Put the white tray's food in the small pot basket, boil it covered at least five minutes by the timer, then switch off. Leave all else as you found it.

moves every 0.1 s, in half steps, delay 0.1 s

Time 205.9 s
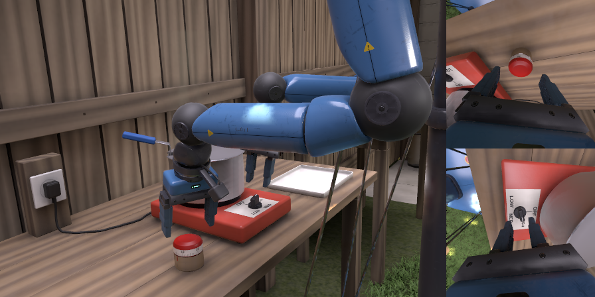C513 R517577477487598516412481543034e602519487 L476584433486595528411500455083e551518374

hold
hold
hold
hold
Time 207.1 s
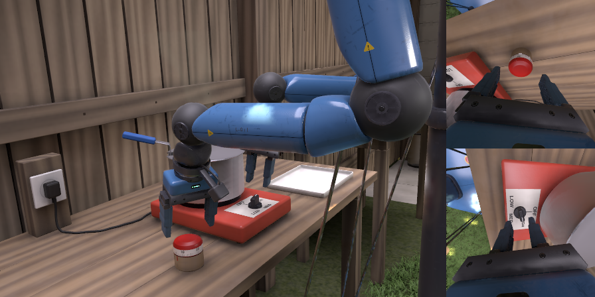C513 R517577477487598516412481543034e602519487 L476584433486595528411500455083e551518374

hold
hold
hold
hold
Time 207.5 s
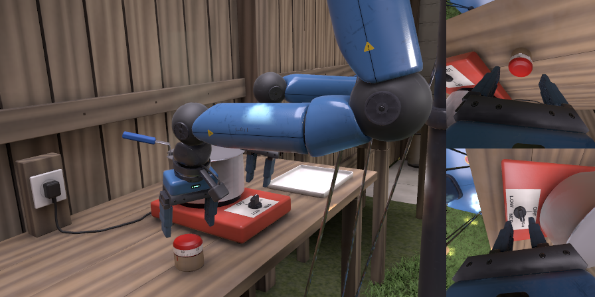C513 R517577477487598516412481543034e602519487 L476584433486595528411500455083e551518374

hold
hold
hold
hold
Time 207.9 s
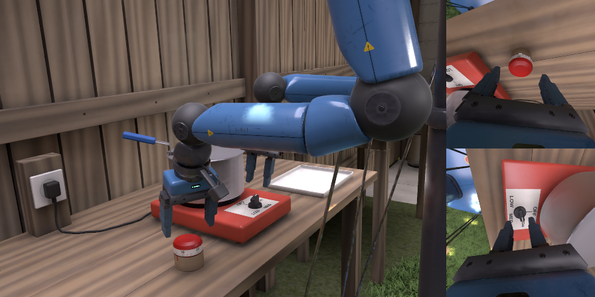C513 R517577477487598516412481543034e602519487 L476584433486595528411500455083e551518374

hold
hold
hold
hold
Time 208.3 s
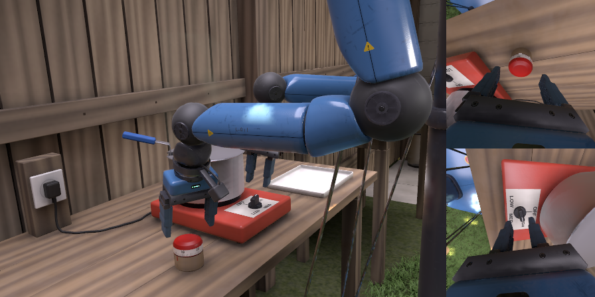C513 R517577477487598516412481543034e602519487 L476584433486595528411500455083e551518374

hold
hold
hold
hold
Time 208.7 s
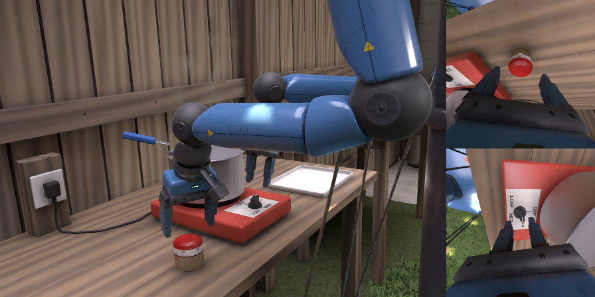C513 R517577477487598516412481543034e602519487 L476584433486595528411500455083e551518374

hold
hold
hold
hold
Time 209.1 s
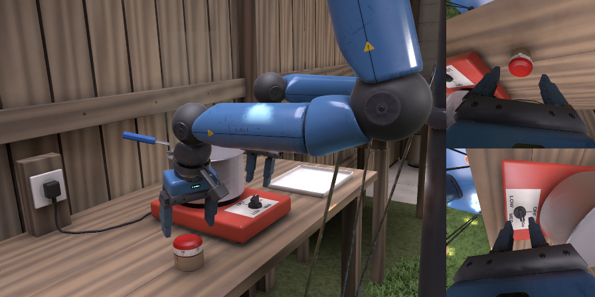C513 R517577477487598516412481543034e602519487 L476584433486595528411500455083e551518374

hold
hold
hold
hold
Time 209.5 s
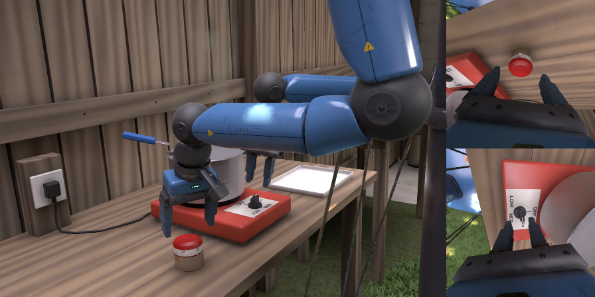C513 R517577477487598516412481543034e602519487 L476584433486595528411500455083e551518374

hold
hold
hold
hold
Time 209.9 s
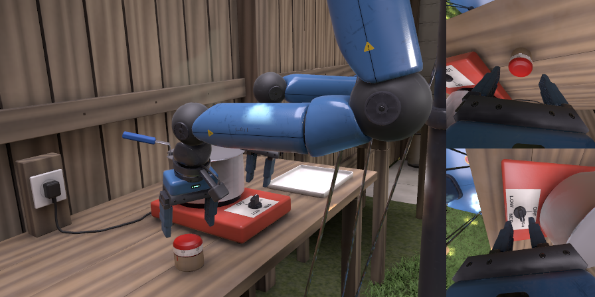C513 R517577477487598516412481543034e602519487 L476584433486595528411500455083e551518374

hold
hold
hold
hold
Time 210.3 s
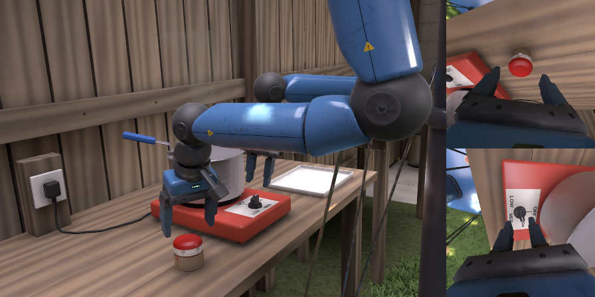C513 R517577477487598516412481543034e602519487 L476584433486595528411500455083e551518374

hold
hold
hold
hold
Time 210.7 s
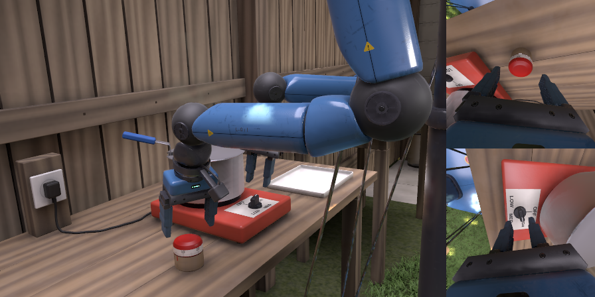C513 R517577477487598516412481543034e602519487 L476584433486595528411500455083e551518374

hold
hold
hold
hold
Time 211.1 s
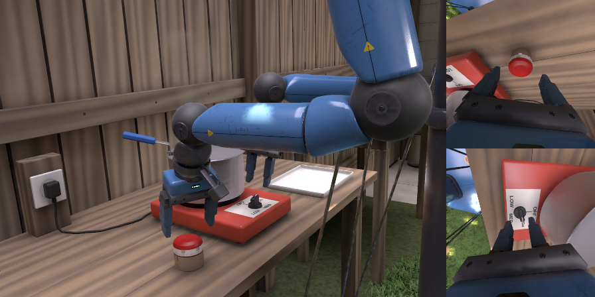C513 R517577477487598516412481543034e602519487 L476584433486595528411500455083e551518374

hold
hold
hold
hold
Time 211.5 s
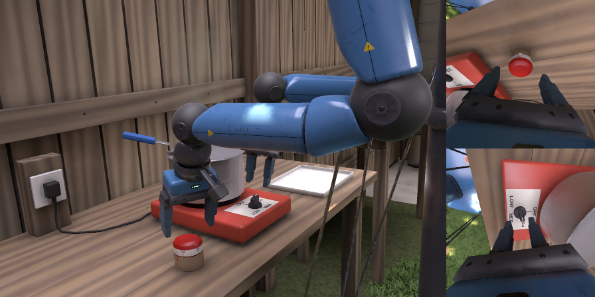C513 R517577477487598516412481543034e602519487 L476584433486595528411500455083e551518374

hold
hold
hold
hold
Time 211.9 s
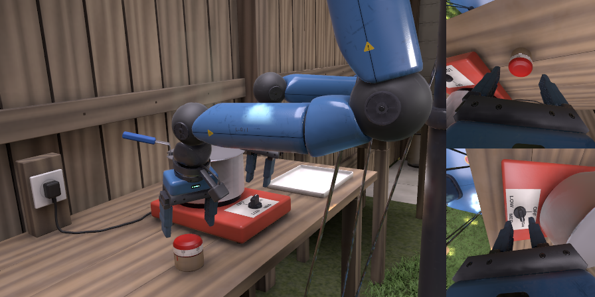C513 R517577477487598516412481543034e602519487 L476584433486595528411500455083e551518374

hold
hold
hold
hold
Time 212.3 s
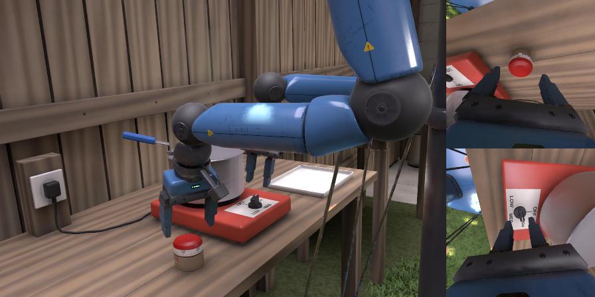C513 R517577477487598516412481543034e602519487 L476584433486595528411500455083e551518374

hold
hold
hold
hold
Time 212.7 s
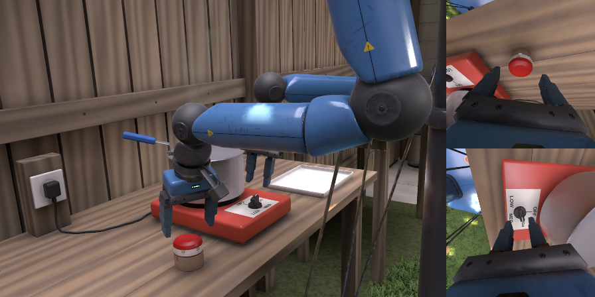C513 R517577477487598516412481543034e602519487 L476584433486595528411500455083e551518374

hold
hold
hold
hold
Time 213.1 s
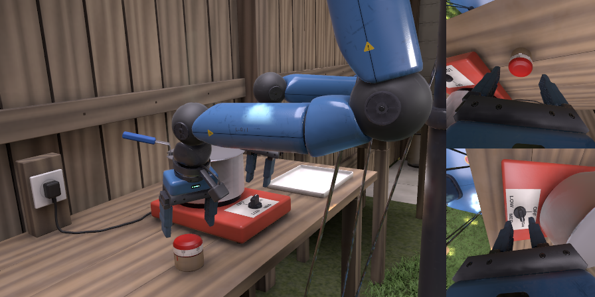C513 R517577477487598516412481543034e602519487 L476584433486595528411500455083e551518374

hold
hold
hold
hold
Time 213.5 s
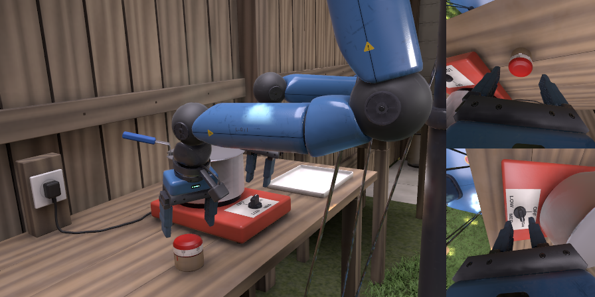C513 R517577477487598516412481543034e602519487 L476584433486595528411500455083e551518374

hold
hold
hold
hold
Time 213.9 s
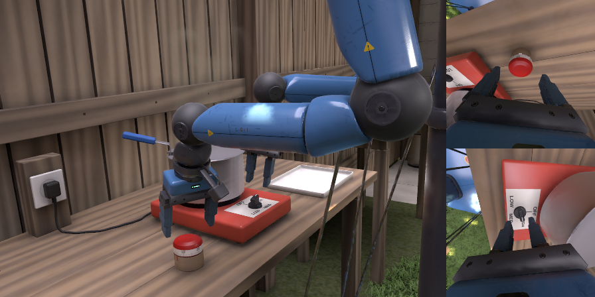C513 R517577477487598516412481543034e602519487 L476584433486595528411500455083e551518374

hold
hold
hold
hold
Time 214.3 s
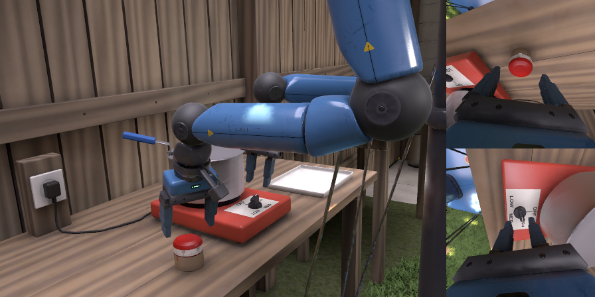C513 R517577477487598516412481543034e602519487 L476584433486595528411500455083e551518374

hold
hold
hold
hold
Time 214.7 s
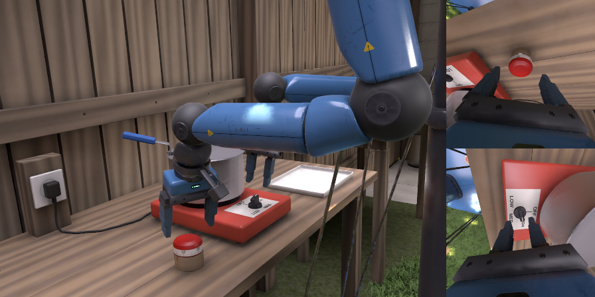C513 R517577477487598516412481543034e602519487 L476584433486595528411500455083e551518374

hold
hold
hold
hold
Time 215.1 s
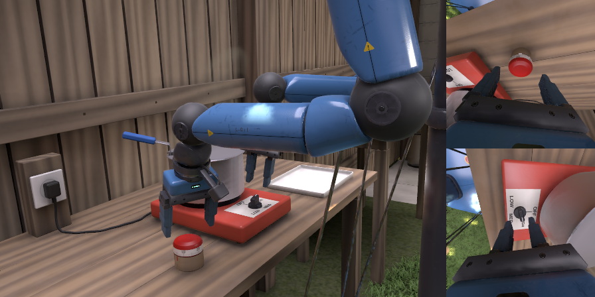C513 R517577477487598516412481543034e602519487 L476584433486595528411500455083e551518374

hold
hold
hold
hold
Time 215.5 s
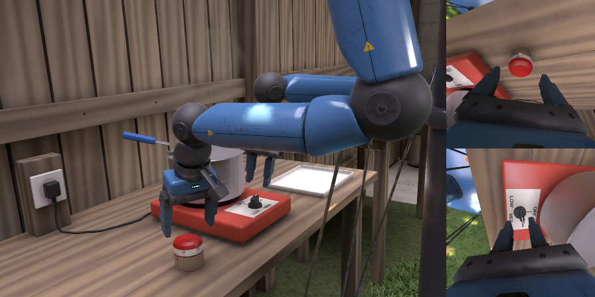C513 R517577477487598516412481543034e602519487 L476584433486595528411500455083e551518374

hold
hold
hold
hold
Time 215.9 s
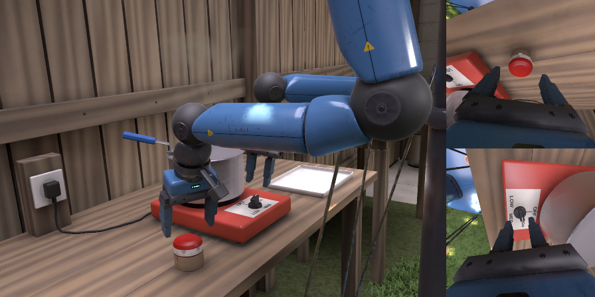C513 R517577477487598516412481543034e602519487 L476584433486595528411500455083e551518374

hold
hold
hold
hold
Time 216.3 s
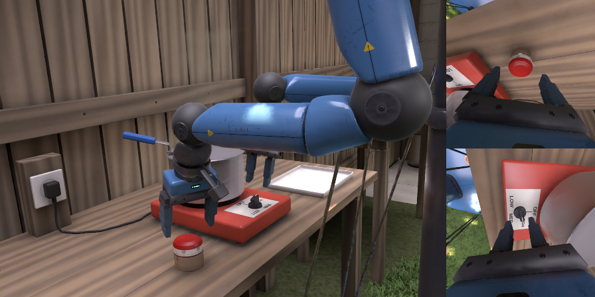C513 R517577477487598516412481543034e602519487 L476584433486595528411500455083e551518374

hold
hold
hold
hold
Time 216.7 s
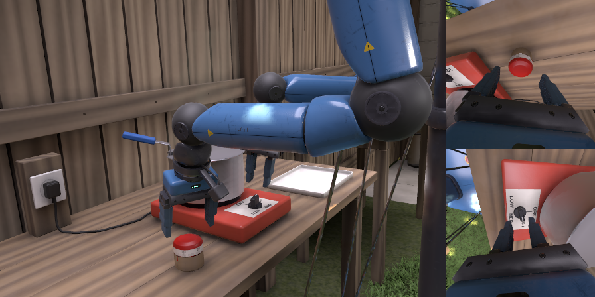C513 R517577477487598516412481543034e602519487 L476584433486595528411500455083e551518374

hold
hold
hold
hold
